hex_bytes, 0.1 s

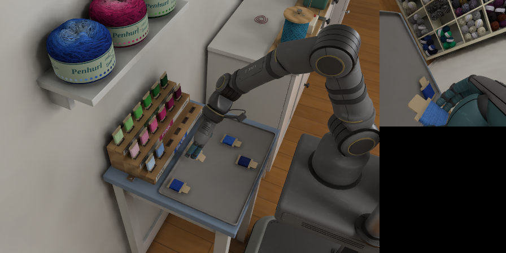R 15 834 669, -32 94 13, -44 -3 -90, 30, tips 13 18 104, 18 61 105, 3 61 105. Base. Camera 922, 0 74 68, 100 0 0

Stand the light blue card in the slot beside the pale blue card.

7957D181B80471F7FED0F800800800800800800800800800800800800
